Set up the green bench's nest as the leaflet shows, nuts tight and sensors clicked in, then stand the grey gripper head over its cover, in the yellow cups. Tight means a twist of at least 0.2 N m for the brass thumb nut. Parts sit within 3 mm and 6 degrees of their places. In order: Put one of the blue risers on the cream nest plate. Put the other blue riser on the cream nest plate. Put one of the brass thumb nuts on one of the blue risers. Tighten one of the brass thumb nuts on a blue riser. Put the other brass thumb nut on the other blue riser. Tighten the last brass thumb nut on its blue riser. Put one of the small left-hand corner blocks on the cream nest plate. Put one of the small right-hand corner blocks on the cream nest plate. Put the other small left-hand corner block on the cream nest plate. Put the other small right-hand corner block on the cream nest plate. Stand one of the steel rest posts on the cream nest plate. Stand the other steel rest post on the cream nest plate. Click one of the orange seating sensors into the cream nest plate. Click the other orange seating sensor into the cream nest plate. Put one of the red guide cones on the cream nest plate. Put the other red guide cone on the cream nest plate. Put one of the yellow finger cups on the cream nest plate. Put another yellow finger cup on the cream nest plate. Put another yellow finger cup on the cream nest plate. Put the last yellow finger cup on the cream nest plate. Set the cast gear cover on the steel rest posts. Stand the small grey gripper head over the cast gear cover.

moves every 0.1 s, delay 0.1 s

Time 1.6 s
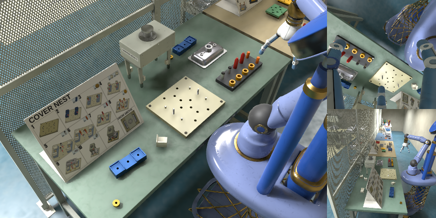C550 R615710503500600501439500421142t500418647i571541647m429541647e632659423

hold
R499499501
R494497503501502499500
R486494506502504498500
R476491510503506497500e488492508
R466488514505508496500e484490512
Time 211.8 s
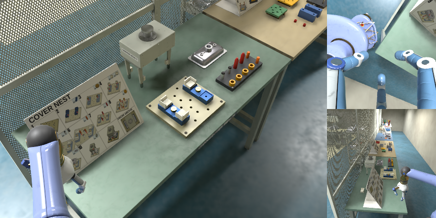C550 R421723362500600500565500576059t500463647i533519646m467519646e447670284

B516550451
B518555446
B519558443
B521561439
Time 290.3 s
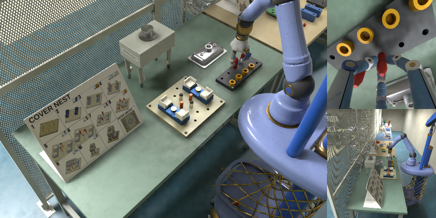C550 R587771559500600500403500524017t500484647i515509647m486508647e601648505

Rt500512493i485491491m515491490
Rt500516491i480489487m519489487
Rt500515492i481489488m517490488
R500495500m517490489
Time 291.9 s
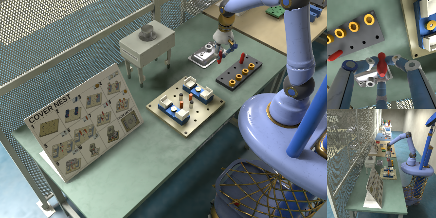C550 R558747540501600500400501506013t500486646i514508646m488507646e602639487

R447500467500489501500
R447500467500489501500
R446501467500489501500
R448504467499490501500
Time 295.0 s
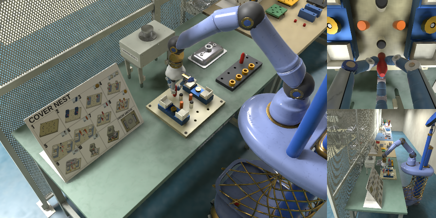C550 R508770508500600498404499472013t500486646i514508646m488507646e569657487

R500507500
R500504500
hold
hold
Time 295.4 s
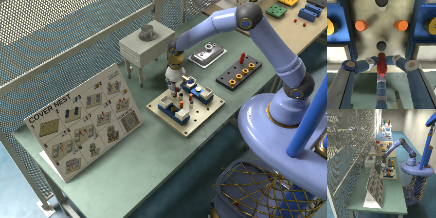C550 R508772508500600498404500472013t500486646i514508646m488507646e568659487

Rt501515492i481488487m518489488
Rt500505498i493496497m506496497
Rt500499500i501500500m499500500
Rt500499500i501501500m499501500
Rt500498500i501501500m499501500
Rt500498500i501501500m499501500
Rt500494500i505502500m495503500
Ri505503500m494503500
Rt500496500i503502500
hold
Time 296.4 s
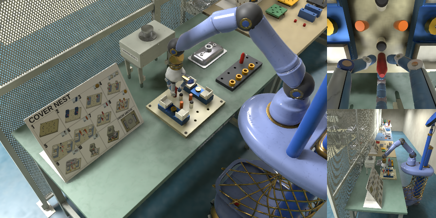C550 R508772508500600498404500472026t500479646i519511646m482510646e568659487

R500499500
R500492500
R500483500
R501473500
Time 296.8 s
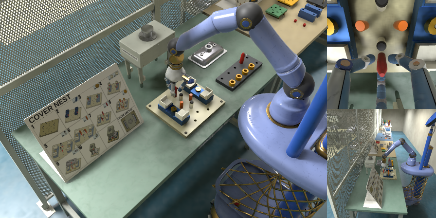C550 R508771508500600498404499472030t500477646i520512646m480511646e568658487

R503466501
R514464509500501499500
R527467519500502499500
R540478528500504500500
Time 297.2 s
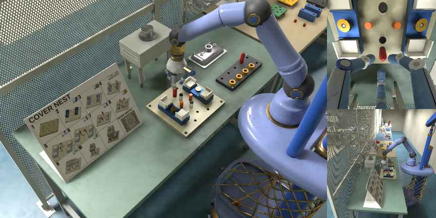C550 R510758509500600499404499472030t500477646i520512646m480511646e575652485

R547490532500505500500
R550498534500505499500
R550499533500505499500
R551499533501506499500
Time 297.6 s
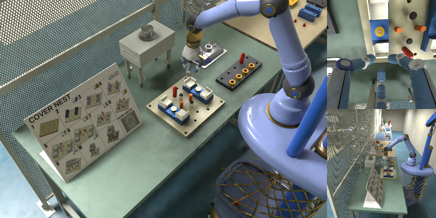C550 R528752522500600499402499478030t500477646i520512646m480511646e587645487

R551499534501507499500
R551500535500508499500
R550499534500508499500
R550499533500507500500
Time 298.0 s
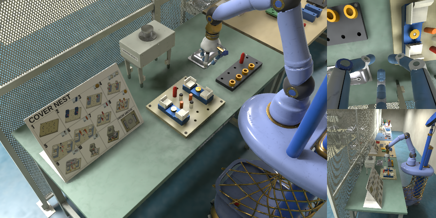C550 R549752537500600499401499488030t500477646i520512646m480511646e596642490

R550499534501507500500
R550500534501507499500
R550499534500506499500
R550500534500505499500
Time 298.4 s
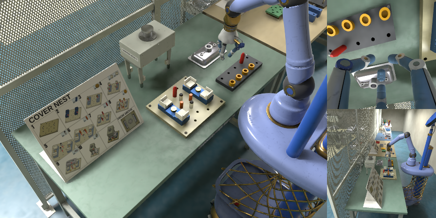C550 R571752551499600500400499498030t500477646i520512646m480511646e603641493

R549503533500505500500
R543514530501504500500
R536526524501504500500
R520534514
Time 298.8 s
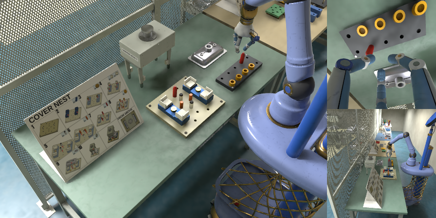C550 R591754565499600499400499505030t500477646i520512646m480511646e608644501

R507536504e491513520
R500531499e490512515
R499522499e494509510
R500512500e498505506
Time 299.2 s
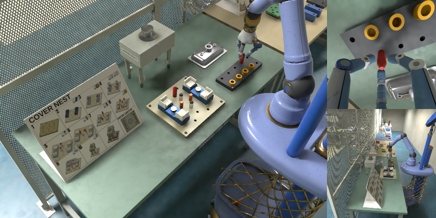C550 R596768568499600500400499507030t500477646i520512646m480511646e606649510

hold
hold
hold
Rt500504500i497498500m504498500
hold
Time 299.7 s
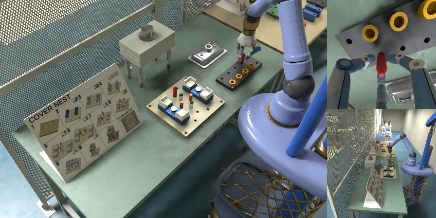C550 R596771568499600500400499507030t500477646i520512646m480511646e605650511

Rt500504500i497498500m504498500
Rt500504500i496498500m504498500
Rt500504500i496498500m504498500
Rt500504500i496498500m504498500
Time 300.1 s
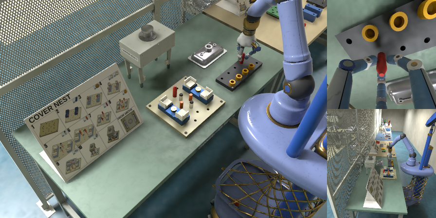C550 R596771568500600500400500507021t500482646i516510646m484509646e605650511

Rt500500501i499499500m504498500
Rt500507497i491494495m509495495
Rt500515492i482489488m518490488
Rt500521487i474485481m525486481
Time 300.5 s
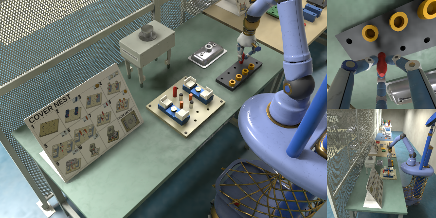C550 R596771568499600500400499507017t500483647i515509647m486508647e605650511

R500497500t500520488i475486483m524486483
R500491500
R500486500i475487483
R500484500
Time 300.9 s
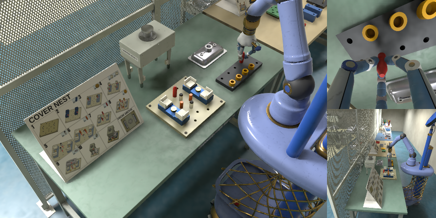C550 R596770569500600500400500507013t500486646i514507646m488507645e605650511

R497480494500498500500
R492473483500494500500
R485475467500490499500
R479485453500486499500
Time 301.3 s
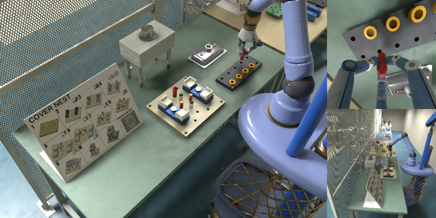C550 R595761565499600501400499503013t500486645i514508645m488507645e607645504

R474495444499481500500
R473498441499477500500
R472499440499474500500
R471500441499472500500
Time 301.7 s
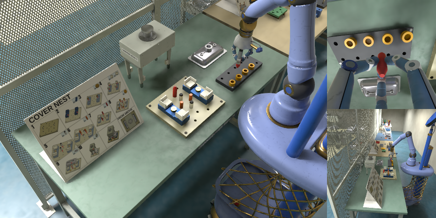C550 R585757544500600501403500478013t500486645i514508645m488507645e609638489

R470500442499471500500
R468500442499470500500
R466499443499470500500
R464500445499470500500
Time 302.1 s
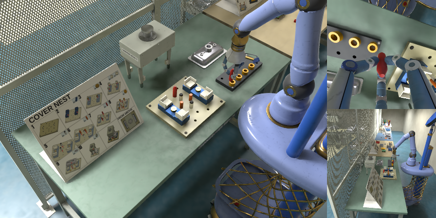C550 R572757519500600501419501441013t500486645i514508645m488507645e611635478

R462500447499471500500
R458500450499473500500
R452500457499476501500
R445502465498479501500
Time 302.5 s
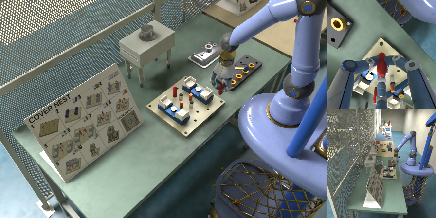C550 R559757499501600501446502416013t500486645i514508645m488507645e608635473

R448509474498482500500
R457521482499487500500
R472525490499492501500
R488522496
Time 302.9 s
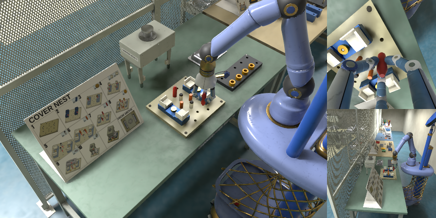C550 R538759486501600501472501404013t500486645i514508645m488507645e593640478

R497514499
hold
R500501500500500501500
hold
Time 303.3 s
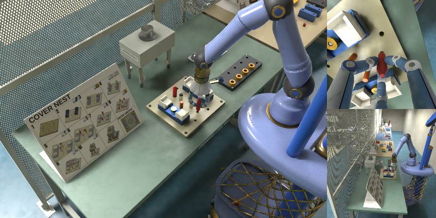C550 R533767484501600500477500403013t500486645i514508645m488507645e587643480

hold
R499502500
R498504499500500499500
hold
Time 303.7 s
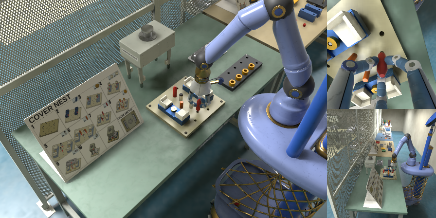C550 R533768484500600500477500403013t500486645i514508645m488507645e587643480

hold
hold
R500500501499500500500
R500501501
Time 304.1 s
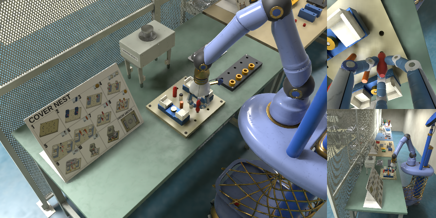C550 R533768484501600500477500403013t500486645i514508645m488507645e586644480

R500502500
R500502500
R500503500i474488483m523486484
R500505500
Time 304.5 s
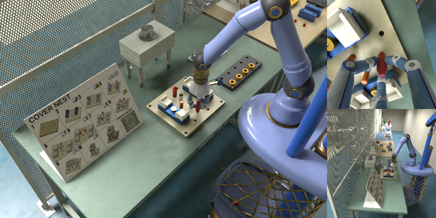C550 R533769484501600499477499403013t500486645i514508645m488507645e585644481

R500507500
R500507500
hold
hold
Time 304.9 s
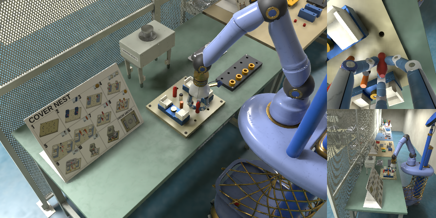C550 R533772484501600499477499403013t500486645i513508645m487507646e583645481

hold
Rt501514492i480490488m518489488
R500500500t500505498i493496497m507496497
Rt500499500i501500500m499500500
Rt500499500i501501500m499501500
Rt500499500i501501500m499501500
Rt500498500i501501500m499501500
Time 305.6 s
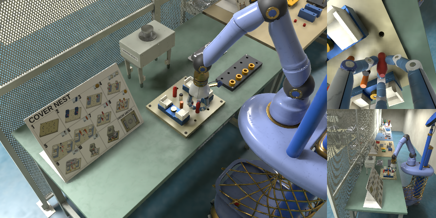C550 R533772484501600499477499403017t500484646i515509646m486508646e583645481

Rt500495500i504502500m495503500
Rt500494500i505503500m495503500
Ri504502500
hold
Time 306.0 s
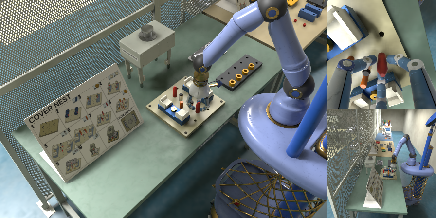C550 R533772484501600499477499403026t500479646i518511646m482510646e583646481

R500499500
R500492500
R500484500
R501474500
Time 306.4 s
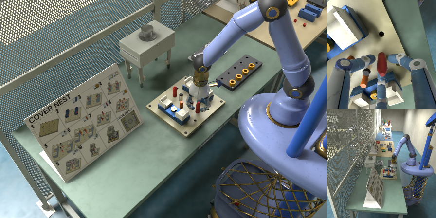C550 R533771484501600499477499403030t500477646i521512646m480511646e584645481

R503467502500501500500
R513466513500509500500
R525472525500518499500
R535488534500527499500
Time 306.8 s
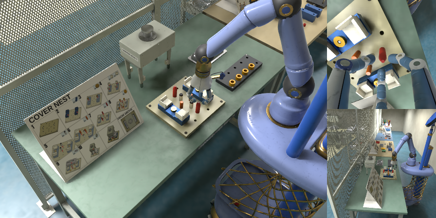C550 R535759486500600499472500404030t500477646i521512646m480511646e594640478

R541501539500534499500
R543509541501540500500
R543510541501543499500
R544510542501544499500
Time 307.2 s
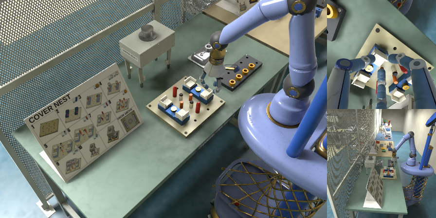C550 R551757501500600499432499426030t500477646i521512646m480511646e604637477

R543510542501543499500
R542512541501540500500
R539515537501534500500
R531522529501525499500
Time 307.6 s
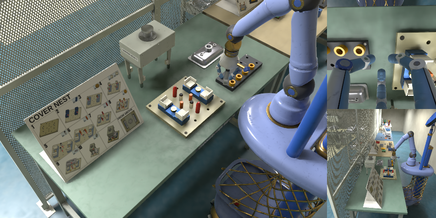C550 R567761517500600499404500473030t500477646i521512646m480511646e607637481

R520529520501517499500
R509530510501509499500
R503527503
R501516500
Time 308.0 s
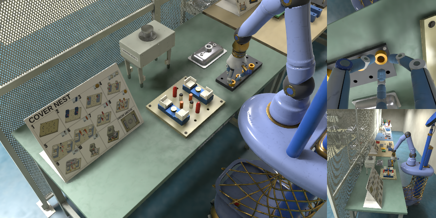C550 R578772528500600500400500507030t500477646i521512646m480511646e603641491

hold
hold
hold
Rt500501500i499499500m502499500
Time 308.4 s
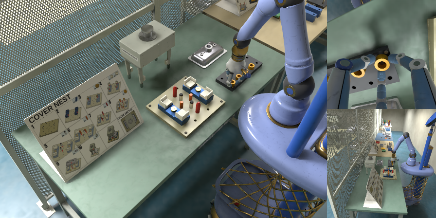C550 R578776528500600500400500507030t500477646i521512646m480511646e600642494

Rt500504500i497498500m503498500
Rt500504501
Ri496498500m504498500
Rt500503499i495497498m505497498
Rt500511494i485492492m515491492
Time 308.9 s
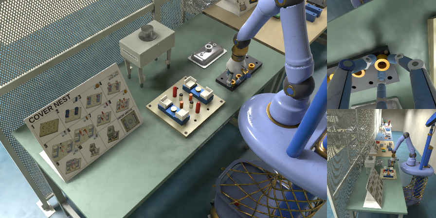C550 R578776528500600500400500507026t500480647i519511647m482510647e600642494

Rt500519489i476487485m524486484
Rt500520489i475486484m525486483
R500499500t500518490
R500494500i476487485
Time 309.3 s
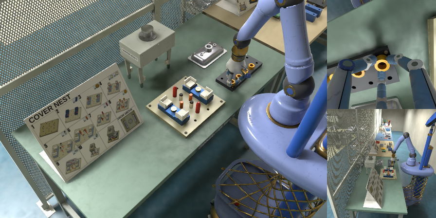C550 R578776528500600500400500507022t500482645i517509645m483510646e600642494

R500489500m524485484
R500485500
R499481500500499500500
R496472497500497500500
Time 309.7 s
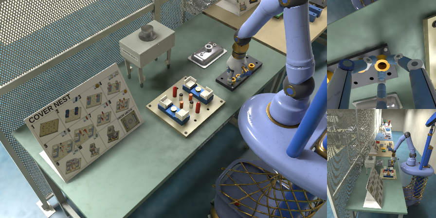C550 R578772528500600500400500507022t500482645i517509645m484510646e602641491

R492462491500493500500
R483461479500488500500
R474466468499484500500
R466477458499480500500
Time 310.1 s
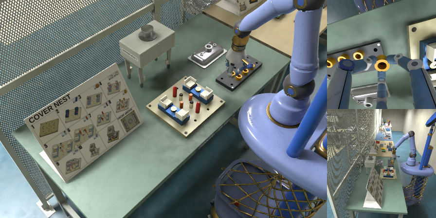C550 R573757522500600501400500494022t500482645i517509645m484510646e610636480

R462488454499478500500
R461498452499477500500
R461506453499477500500
R464517456499479500500i476488486
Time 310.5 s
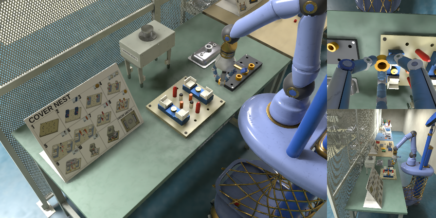C550 R558752503500600501407501464022t500482645i517509645m484510646e611635473

R467528459499482500500
R476537471499486501500
R486540482499490501500e462514510
R495532492499494501500
